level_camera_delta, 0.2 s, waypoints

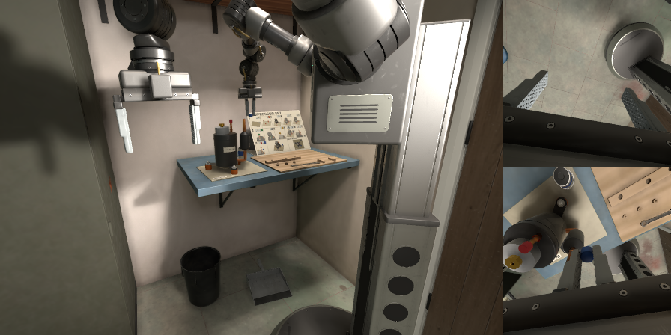R -7 73 1193, 1 100 0, 98 -1 18, 18. L -165 73 434, 0 100 0, 86 0 51, 110. Base. Camera 356, -1 28 96, 100 3 0

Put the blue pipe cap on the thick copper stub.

R468490471499500501495 L500500500500500500500
